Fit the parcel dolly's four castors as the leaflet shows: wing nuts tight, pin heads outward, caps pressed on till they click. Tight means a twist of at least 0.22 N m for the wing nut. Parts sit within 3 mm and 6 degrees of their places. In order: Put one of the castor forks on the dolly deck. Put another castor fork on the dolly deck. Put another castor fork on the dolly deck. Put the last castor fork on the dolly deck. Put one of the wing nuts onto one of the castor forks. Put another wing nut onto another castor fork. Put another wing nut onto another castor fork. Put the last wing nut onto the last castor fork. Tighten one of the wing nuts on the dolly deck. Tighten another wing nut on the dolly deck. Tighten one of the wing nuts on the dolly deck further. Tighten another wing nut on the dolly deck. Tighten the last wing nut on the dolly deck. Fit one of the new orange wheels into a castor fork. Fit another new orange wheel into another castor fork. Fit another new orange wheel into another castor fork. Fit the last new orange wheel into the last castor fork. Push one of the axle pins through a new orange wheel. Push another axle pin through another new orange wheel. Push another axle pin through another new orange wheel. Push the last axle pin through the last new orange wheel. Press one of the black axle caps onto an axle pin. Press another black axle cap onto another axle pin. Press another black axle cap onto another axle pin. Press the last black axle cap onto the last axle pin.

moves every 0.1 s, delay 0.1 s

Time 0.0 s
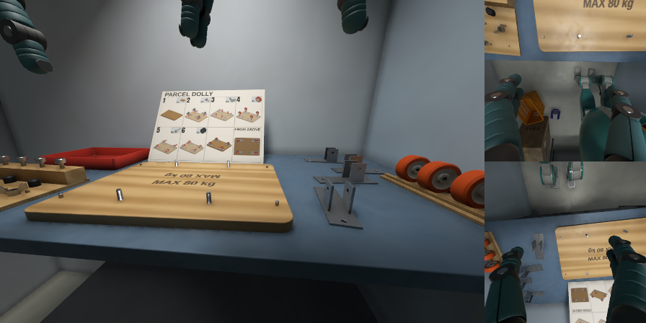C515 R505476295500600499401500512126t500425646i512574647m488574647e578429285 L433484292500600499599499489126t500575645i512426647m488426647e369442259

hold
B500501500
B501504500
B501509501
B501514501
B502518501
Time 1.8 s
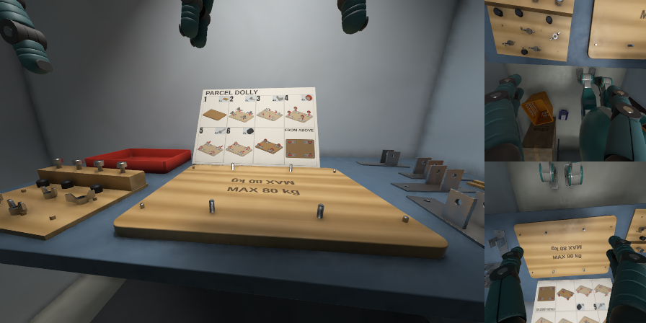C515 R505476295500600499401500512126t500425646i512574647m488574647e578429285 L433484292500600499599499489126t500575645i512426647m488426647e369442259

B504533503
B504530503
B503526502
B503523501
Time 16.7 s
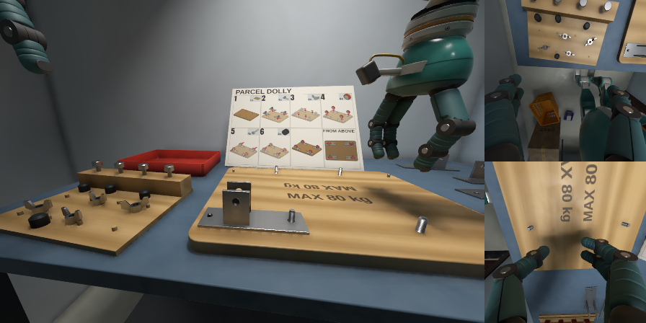C515 R564512312501600501508498600048t500467645i512532646m488532647e620449263 L433484292501600499599499489126t500575645i512426647m488426647e369442259

R552502511
R552502510500500500500
R552502510
R552502510500499500500
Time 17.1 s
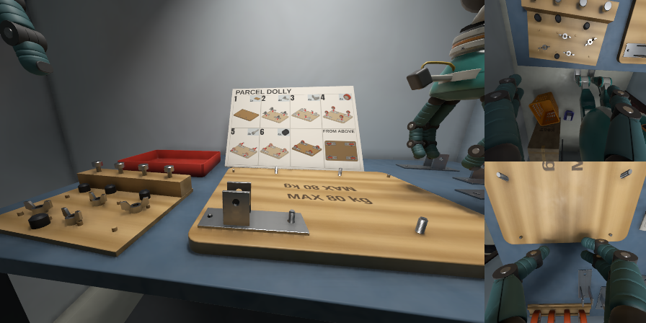C515 R587513316501600501507499600048t500467645i512532646m488532647e627450253 L433485292501600499599499489126t500575645i512426647m488426647e369442259

R552502511
R553503510
R552503510500500500500e501501498
R552502510e500502502
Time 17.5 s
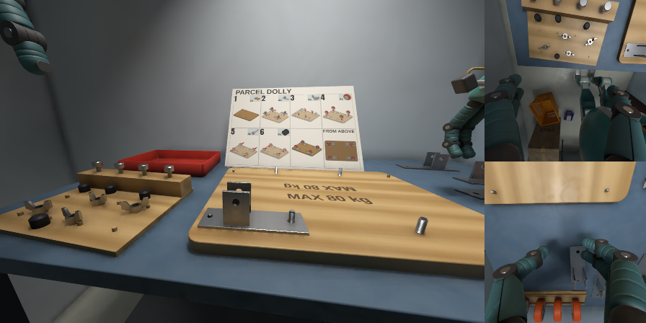C515 R610514321500600501506499600048t500467645i512532646m488532647e629451248 L433485292500600499599499489126t500575645i512426647m488426647e369442259

R552502511e498503506
R547503509500499499500
R538502508
R526501505
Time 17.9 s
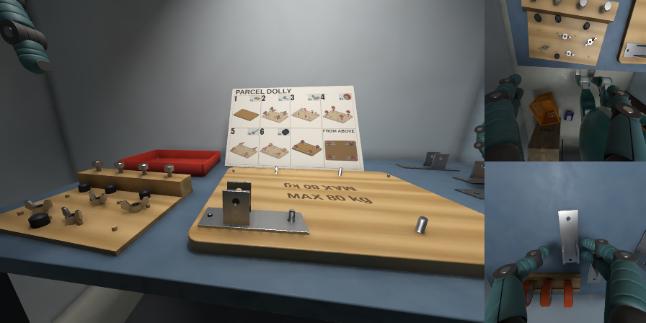C515 R632515325500600500506500600048t500467645i512532646m488532647e629452251 L433484292500600499599500489126t500575645i512426647m488426647e369442259

R511501502500500500500
R502500500
hold
hold
